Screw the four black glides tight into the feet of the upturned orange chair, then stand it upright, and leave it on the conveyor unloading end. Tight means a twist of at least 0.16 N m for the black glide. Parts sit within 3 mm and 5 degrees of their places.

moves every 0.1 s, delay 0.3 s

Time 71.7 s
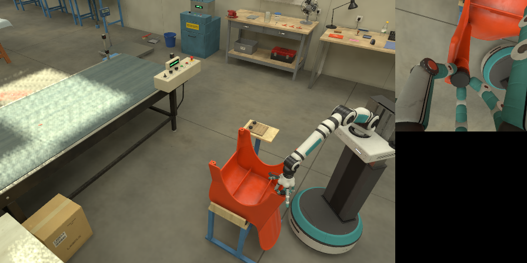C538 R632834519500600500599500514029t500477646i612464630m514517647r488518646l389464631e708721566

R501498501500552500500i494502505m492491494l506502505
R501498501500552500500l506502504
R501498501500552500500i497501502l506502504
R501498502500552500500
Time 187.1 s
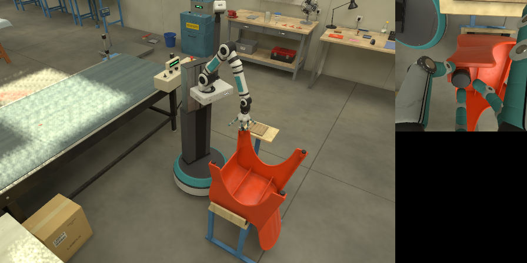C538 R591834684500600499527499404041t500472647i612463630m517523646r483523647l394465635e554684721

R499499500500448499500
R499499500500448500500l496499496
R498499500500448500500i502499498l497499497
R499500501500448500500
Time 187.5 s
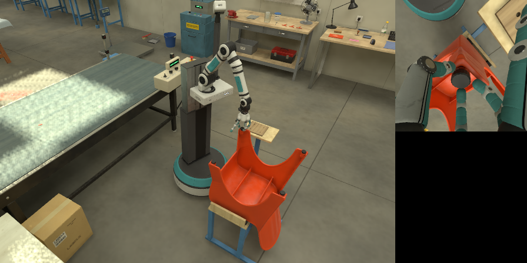C538 R591834684500600500587500450041t500472647i611464631m517523646r483523647l390465632e554684721

R499500500500448500500
R499500500500448500500i501500499
R498499500500448500500
R498499500500448500500
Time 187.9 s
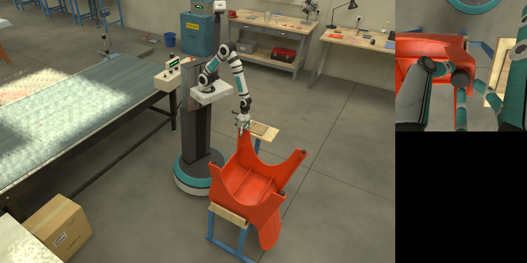C538 R591834684500600500597500526041t500472647i613463629m517523646r483523647l388464629e554684721

R499500501500448500500
R499500501500448499500
R499500500500448499500
R498500500500448500500
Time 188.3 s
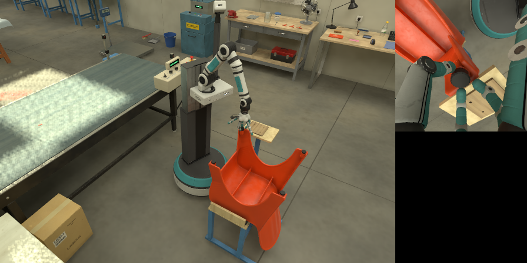C538 R591834684500600500550500586041t500472647i611464631m517523646r483523647l388464629e554684721

R498500500500448500500
R499499500500448500500
R499499500500461500500
R499499500500482500500
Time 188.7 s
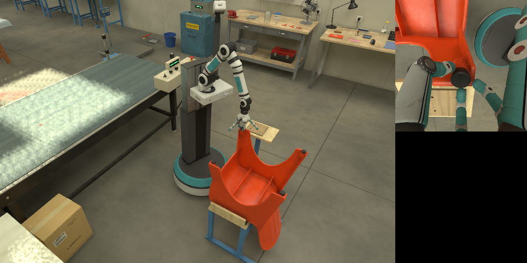C538 R591835684500600500485500599041t500472647i611464631m517523646r483523647l388464629e554684720

hold
hold
R498499500t500503500m499499500r501498500
Rt500505500m498497500r503496500
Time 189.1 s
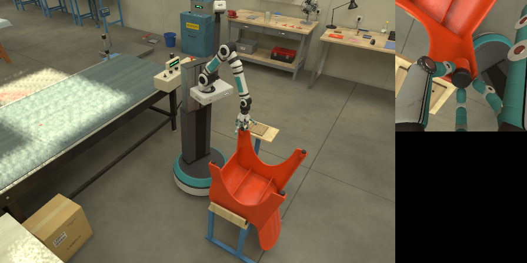C538 R591835684500600500443500582041t500472647i611464631m517523646r483523647l388464629e554684720

R498498500500501499500t500505500m498496500
R498498500500502500500t500505500m498496500r503496500
R498499501500502500500t500500499m498496500r503496500
R499500501500503500500t500500499m497497500r503496500
R498499501500510500500m497497500r499500500
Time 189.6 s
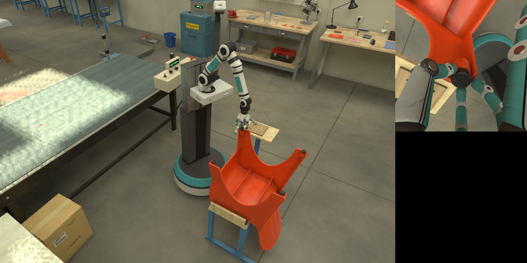C538 R591834683500600500444500583033t500476647i611464631m515520646r486520647l388464629e554684720

R499499500500519500500t500505498m499499499r501498498
R499500500500533500500t500510496i499500501m496496497r504494496l504501504
R499500500500545500500t500513494i496501504m494493495r506490495l506502505
R498499500500551500500t500513494i493502506m493492495r506490495l506502505
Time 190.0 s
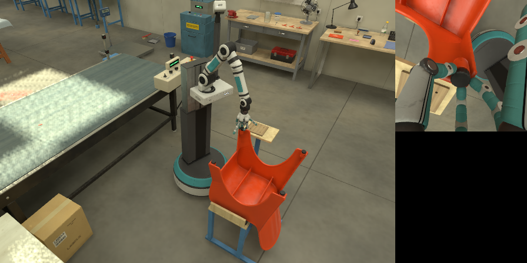C538 R591834684500600500458500591031t500475647i611464631m514518647r487519647l388464629e554684720

R498499500500552500500t500513494i493503506m493492495r506489495l506502505
R498499501500552500500i494502505l506502505
R498499501500552500500i495502504r507489494l506502505
R498499501500552500500l506502504
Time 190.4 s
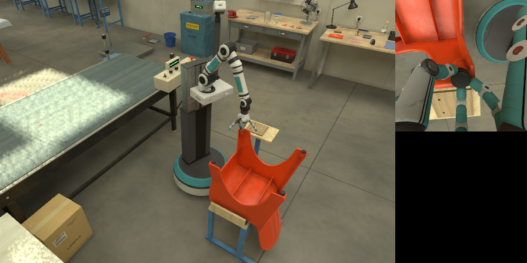C538 R591834684500600500528500596029t500477646i605466636m513518646r487518646l394466635e554684720

R498499500500552500500
R498499501500552500500
R498499501500552500500i499500501l504501502
R498499501500552500500l505502503
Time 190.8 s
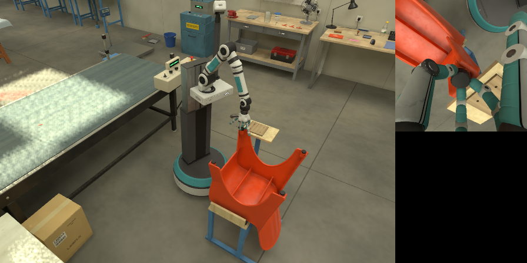C538 R591834684500600500587500549028t500478646i601468640m513518646r487518647l401468640e554684720

R498499501500553500500
R498499501500553500500l505501502
R498499501501552500500
R498499501501552500500t500511495l503501501
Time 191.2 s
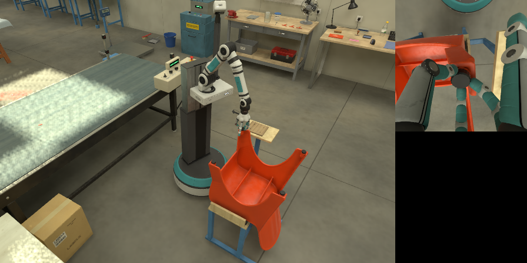C538 R591835683500600499596499473028t500478646i599468640m513518646r487518647l405470643e554684721

R498499501500552500500m493491494l502501501
R498499501500552500500
R498499501500552500500
R498499501500552500500
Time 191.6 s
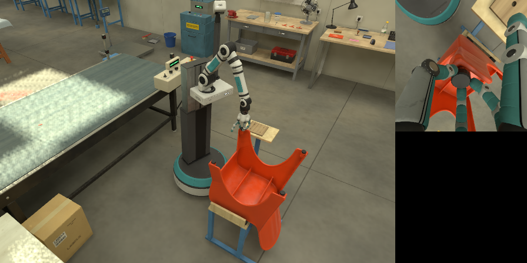C538 R591835683500600500550500413029t500478646i599468640m513518646r488519647l410471644e554684720

R498499501500552500500
R498499501500552500500
R498499501500552500500
R499499501500552499500
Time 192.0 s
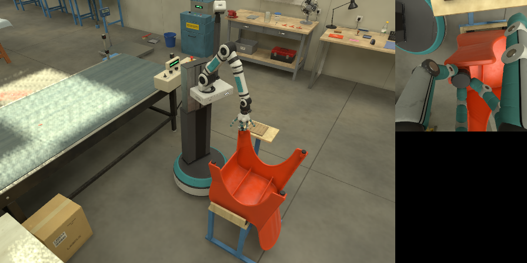C538 R591835683500600499474499403029t500478646i599468640m514518646r488519647l411471645e554684720

R499499501500552499500
R499499501500553500500
R499499501500553500500
R499499501500552500500
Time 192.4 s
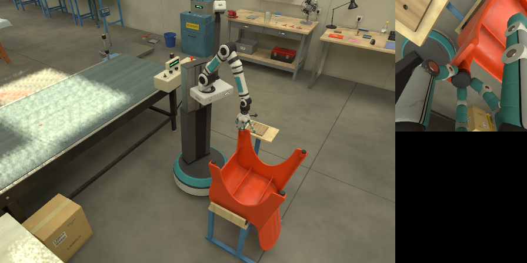C538 R591835683500600500414500449029t500478646i599468640m514518646r488519647l411471645e554684720

R499499501500552500500
R499499501500552500500m491492495r505488494
R499499501500539500500
R498499500500518500500
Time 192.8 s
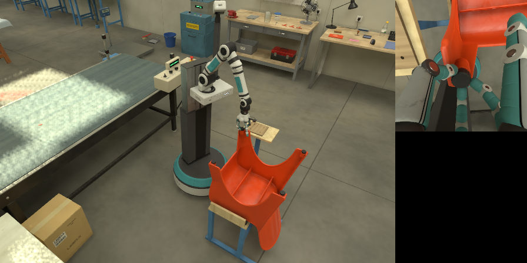C538 R591835684500600500403500525028t500477646i599468640m514518646r488518646l411471645e554684720

hold
R499499501
Rr506490494
R499499501500499500500t500505498m496496498r503495498
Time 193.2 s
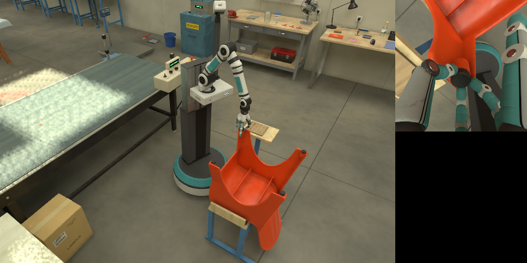C538 R591835684500600500418500557028t500477647i599468640m513518646r487518646l411471645e554684720

R499499501500498500500t500499500m500499500r500500501
R499499501500493500500m500501500r499500500
R499499500500485500500m500501500r499501500
R499499500500473499500t500500499m500501499
R499498500500459499500t500499499m501501499r499502499
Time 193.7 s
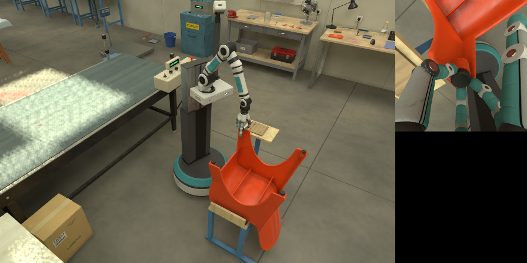C538 R591835684500600500416500555030t500476647i599468640m514518647r487518647l411471645e554684720

R498498500500450500500t500495499i502499499m503504499r497504499l497499499
R499498500500448500500t500496500i507498494m504504500r497504500l488496493
R499499500500448500500i506498495l487496492
R499499500500448500500m501501501l487496492
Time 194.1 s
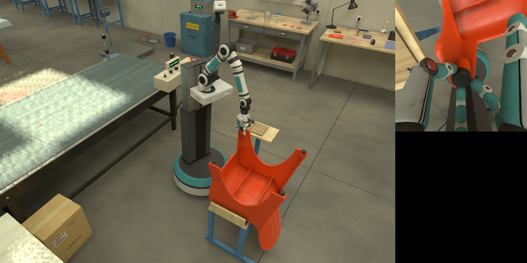C538 R591834684500600500400500510034t500474646i600468640m514520646r486519646l410471645e554684721

R498499500500448500500i511496491l489496492
R498499500500448500500l491497492
R499499500500448500500i508498493
R499499501500447500500l496499497
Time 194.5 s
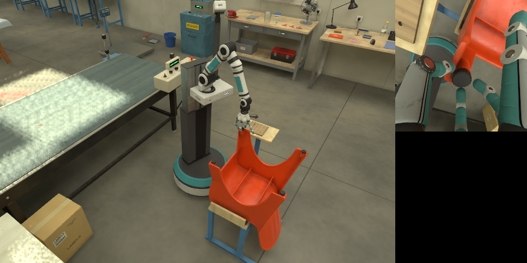C538 R591834684499600500422500437042t500471646i602467638m517524647r483523647l395466636e554684721

R499499501500447500500i504499496
R498499500501448500500i503499498
R498499500501448500500l497499497
R499500500500448500500i503499497
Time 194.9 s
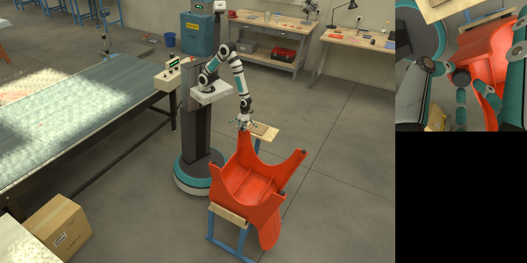C538 R591834684500600499490499401042t500471646i609465633m517523647r483523647l391465633e554684721

R499499500500448500500
R499499500500448500500
R499499500500448499500
R498499501500448500500
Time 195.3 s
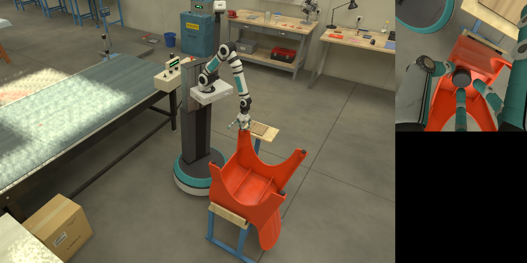C538 R591834684500600500563500422042t500471646i612464630m517523647r483523647l388464630e554684721

R498499500500448500500
R499500500500448500500
R499500500500448500500
R499500501500448500500
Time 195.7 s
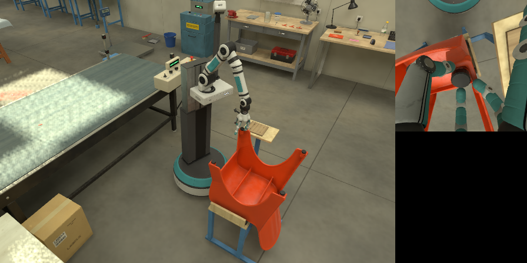C538 R591834684500600500599500489042t500471646i612464630m517523647r483523647l387464629e554684721

R498500501500448500500
R498500500500448500500
R499499500500448500500
R499499500500448500500
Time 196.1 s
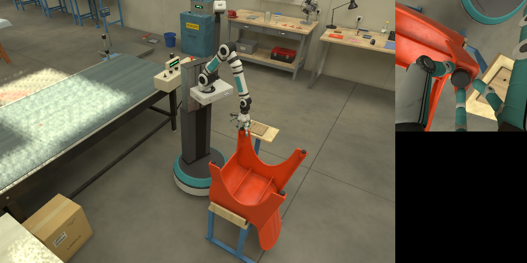C538 R591834684500600500578500562042t500471646i612464630m517523647r483523647l387464629e554684720

R499500500500447500500
R498500500500448499500
R498499500500448499500
R498499500500454500500
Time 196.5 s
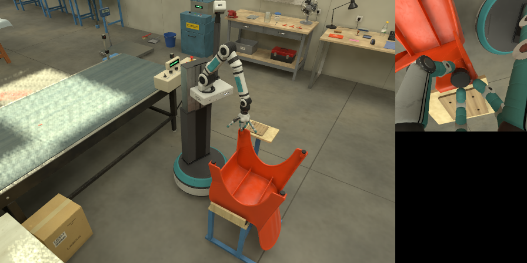C538 R591835684500600500512500599042t500471646i612464630m517523647r483523647l387464629e554684720

R499499501500474500500
R499499501500492500500
hold
hold
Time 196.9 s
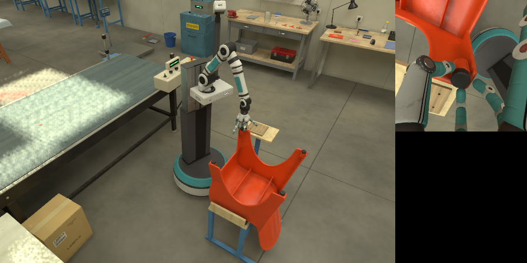C538 R591835684500600500445500584042t500471646i612464630m517523647r483523647l387464629e554684720

Rt500502500m498498500r502498500
Rt500504500m497496500r503496500
R499500500500501500500t500504500m497496500r503496500
R499500500500502500500t500504500m497495500r503496500
R499499500500502500500t500504500m497495500r503496500
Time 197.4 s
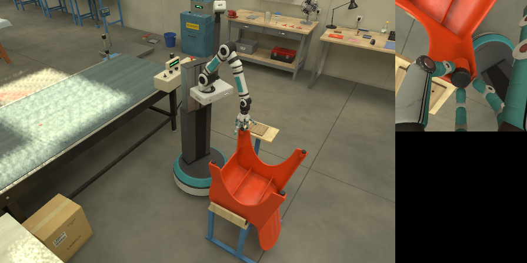C538 R591835684500600500443500582039t500472646i612464630m516523647r484522647l387464629e554684720

R498499500500503500500t500500501m497495500r503496500
R498499500500510499500t500502498m498497498r502498498
R499499500500519499500t500508496i496501503m495494496r504494496l504501503
R499499500500533500500t500513493i494502505m493492494r506491494l506502505
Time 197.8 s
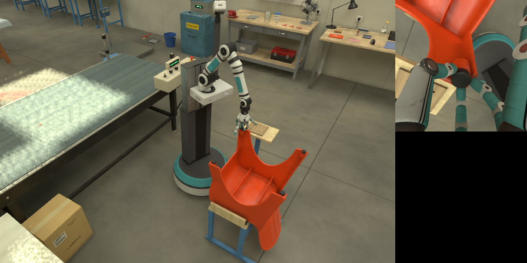C538 R591835684500600500445500584031t500476647i612464630m514518648r487518647l387464629e554684720

R499499500500545500500t500513494i494502505m492491494r506490494l506502505
R499499500500551500500i494502505l506502505
R498499500500552500500i494502505l506502505
R498499500500552500500i494502504r506490494l506502504
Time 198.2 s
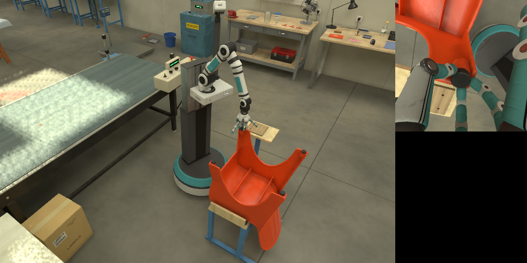C538 R591835684500600500480500598028t500477646i608465633m513517647r488518647l391465633e554684720

R498499500500552500500i494502504l506502504
R498499500500552500500i493502504r506489494l507502504
R498499500500552500500i493502504l507502504
R498499500500552500500i493502504l507502504
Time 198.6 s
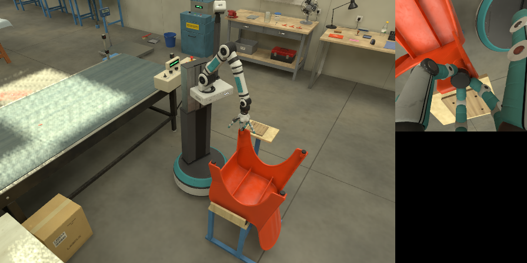C538 R591835684500600500554500584028t500477646i601467639m513517647r487518646l399467638e554684720

R498499501500552500500i493502504l506502503
R498499501500552500500l505502503
R498499501500552500500
R498499501500553500500
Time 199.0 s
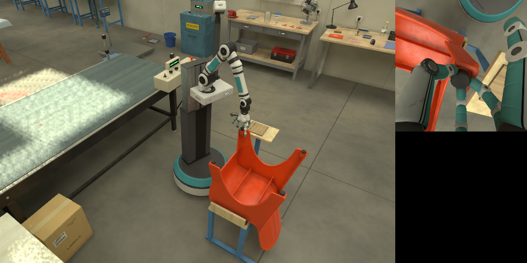C538 R591835684500600500598500522028t500477646i593470643m513518647r487518646l406469643e554684720

R497499501500553500500
R497499501501552500500
R498499501501552500500
R498499501500552500500
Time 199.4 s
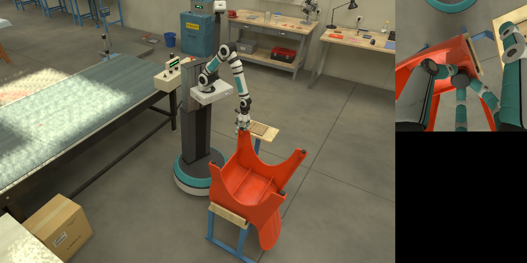C538 R591835683500600499584500446028t500477646i589471645m513518647r487518646l410471645e554684720

R498499501500552500500
R498499502500552500500
R498499502500552500500
R498499501500552500500
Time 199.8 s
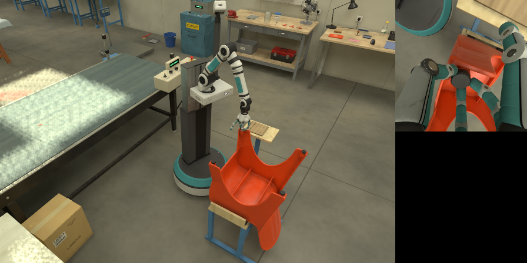C538 R591835683500600500523500403028t500477646i589471645m513518647r487518646l410471645e554684720

R498499501501552500500
R498499502500552500500
R498499501500553500500m491490494
R499499501500553500500
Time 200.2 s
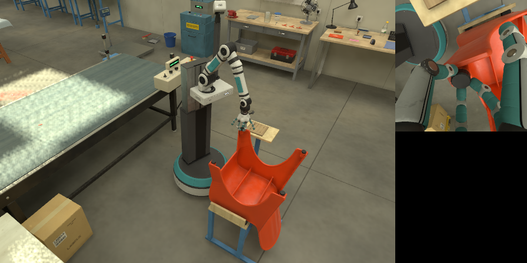C538 R591835683500600500448500415028t500477646i589471645m513518647r487518646l410471645e554685720

R499499501500552500500
R499499501500552500500
R499499501500552500500
R499499501500552500500
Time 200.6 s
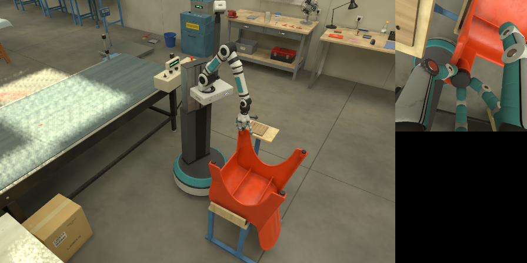C538 R591835683499600500403499477028t500477646i589471645m513518647r488518646l410471645e554685720

R499499501500539499500
R499499501500518499500
R499499501500504500500
hold
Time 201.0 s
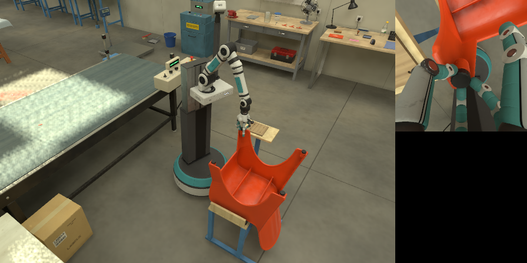C538 R591835684500600500413499550028t500477646i589471645m513517647r488518646l410471645e554685720

hold
Rm491492494r504490495
R499499500500499500500t500505498m496496498r502495498
R499499500500496500500t500499500m500499500r501500500
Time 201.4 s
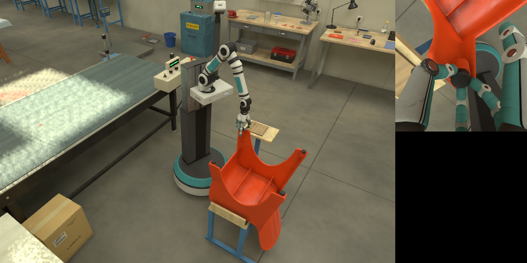C538 R591835684500600500418500557028t500477646i589471645m513517647r488518646l410471645e554685720

R499499501500490499500m501500500r500501500
R499499501500482499500m501500500
R499498500500467500500t500500499m501500500r500501500
R499498500500454500500t500499500m502501500r499502500
R499498500500449500500t500496500m503503500r497504500
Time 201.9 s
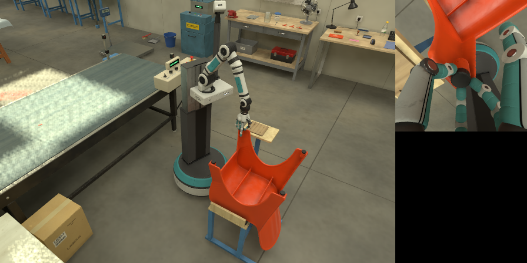C538 R591835684500600500414500551031t500475647i589471645m513518647r487518647l410471645e554684720

R499498500500448500500m503503499
R498499500500448500500t500498500i504499498l496499498
R498499500500448499500i513496492m501502500l487496492
R498499500501448500500i513496492r499501500l487495492
